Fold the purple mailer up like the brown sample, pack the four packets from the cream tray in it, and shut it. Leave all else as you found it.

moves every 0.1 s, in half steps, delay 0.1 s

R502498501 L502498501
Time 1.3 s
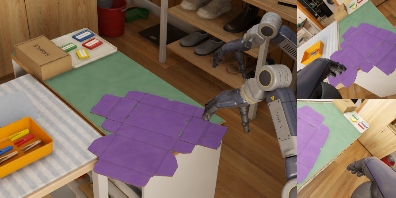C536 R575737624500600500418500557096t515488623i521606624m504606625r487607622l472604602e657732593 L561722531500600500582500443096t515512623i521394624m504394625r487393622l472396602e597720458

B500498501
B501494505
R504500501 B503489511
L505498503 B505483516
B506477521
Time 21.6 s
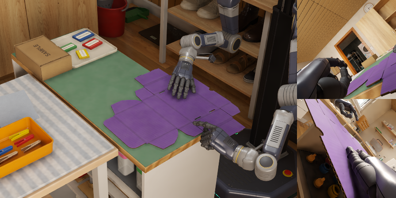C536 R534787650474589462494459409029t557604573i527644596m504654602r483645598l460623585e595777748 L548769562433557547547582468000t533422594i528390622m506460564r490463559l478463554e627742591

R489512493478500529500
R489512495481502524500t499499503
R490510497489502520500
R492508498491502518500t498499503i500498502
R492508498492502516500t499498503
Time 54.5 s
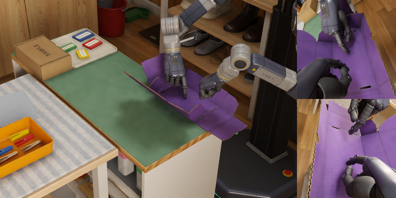C536 R530772646498599511520511403000t533578594i530613619m506540564r490537558l478537555e530754732 L563760607511599494587488452000t533422595i528399625m506460564r490463559l478463554e645742588

Ri497491504 L578478448511504520500i501495498
Ri497490504 L568486454513516520500
Ri497488505 L562496469514522518500
L562506493512518516500
Ri497487505 L566518517511508515500e548542560
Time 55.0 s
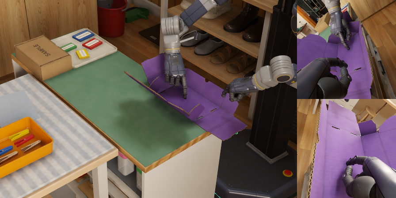C536 R530772646498599510520511402000t533578594i529613620m506540564r490537558l478537555e530754732 L582755596492600505584510446000t533422595i529391622m506460564r490463559l478463554e665750597

Ri497486505 L571530537509498513500
L563542543508492510500
L538562530506494508500
Ri497487504 L506566510505496505500
L474548489502500501500
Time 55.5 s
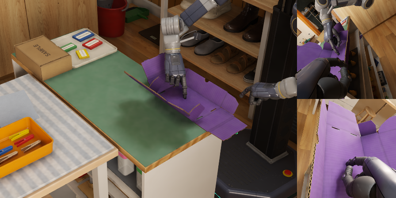C536 R530771646498599510519510402000t533578594i529612621m506540564r490537558l478537555e530754732 L599765604479597513582525448000t533422595i529391622m506460564r490463559l478463554e674766622

L458528472501508498500
Ri497486504 L454512463501514498500
Ri497485504 L452500463500516500500e484462426
L449496466499518502500
Ri497484504 L447496472500520500500i499499500
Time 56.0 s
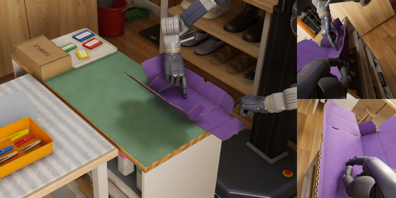C536 R530771645498599510520510402000t533578594i529612621m506540564r490537558l478537555e530754732 L589771597480597516577526442000t533422595i530391622m506460564r490463559l478463554e669763613

L444496483500520500500
Ri497484505 L443498498499518502500i498499499
Ri497484505 L444500510501520502500i498499499
Ri497484505 L447500521501520502500
L455502532503520503500
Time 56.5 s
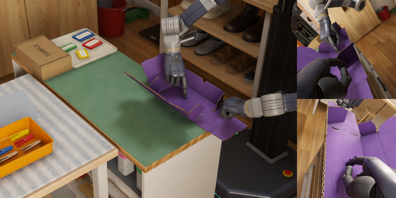C536 R530771645498599510519510402000t533578594i529611621m506540564r490537558l478537555e530754732 L574771594483596521563527428000t533422595i529391621m506460564r490463559l478463554e657755599

Ri497483505 L465504538505520505500
L475510541507520506500e476500496
L485516544507520504500
Ri496482505 L493520542505520503500i501498500
L499520535505518503500
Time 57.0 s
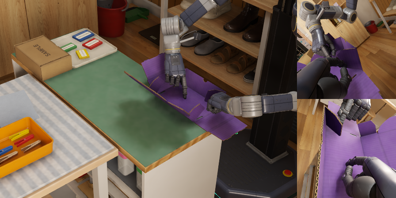C536 R530771645499599510519510402000t533578594i529611621m506540564r490537558l478537555e530755732 L565773605484594529547533418000t533422595i528390621m506460564r490463559l478463554e648754597

L502510517
L500502506
Ri496481505
L500498492499496498500i501500499
L499490473495486497500
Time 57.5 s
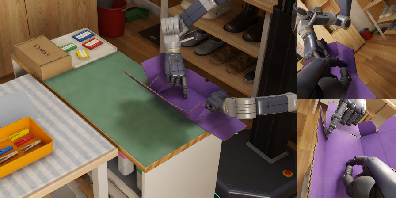C536 R530771645499599510520510402000t533578594i529611621m506540564r490537558l478537555e530755732 L565775610485593533540536416000t533422595i528389621m506460564r490463559l478463554e647755598

L499482456491478496500
L506482452491478496500
L515488450493482496500i500501501
Ri496480505 L522492448495486497500e520484489
L523492450503492497500
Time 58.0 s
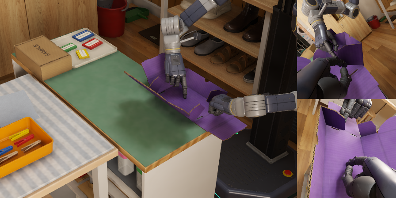C536 R530771645499599510520510402000t533578594i529611621m506540564r490537558l478537555e530755732 L567772598483596524555529421000t533422595i529389621m506460564r490463559l478463554e650753596

L519492459515500498500
L510492468526506496500
L508492471530508495500
L509492471532508498500
L509490471532508498500
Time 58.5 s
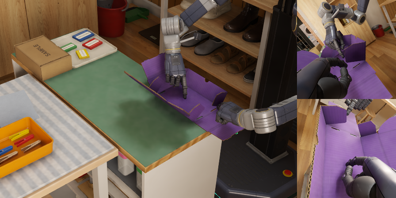C536 R531771645499599510520510402000t533578594i529610621m506540564r490537558l478537555e530754732 L572769587487591539556540427000t533422595i529390621m506460564r490463559l478463554e648747592

Ri497480505 L508492477526506496500
L503496490
hold
L499500502
Ri496480504 L499500502500500500500
